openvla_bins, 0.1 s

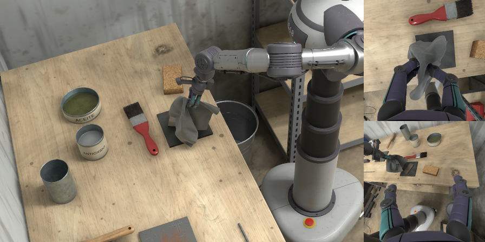R 123 -434 1841, -58 80 18, -46 -50 73, 83, tips 0 -50 96, 8 49 97, -8 49 97. L 24 -52 1742, -29 65 70, -9 -75 66, 0, tips 0 5 93, 8 -3 95, -8 -4 95. Camera 1436, -9 -65 -76

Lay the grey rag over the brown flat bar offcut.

128 128 128 128 128 128 255 128 128 128 128 128 128 128 128 128 122 126 144 129 135 135 0 128 128 128 128 128 128 128 128 128
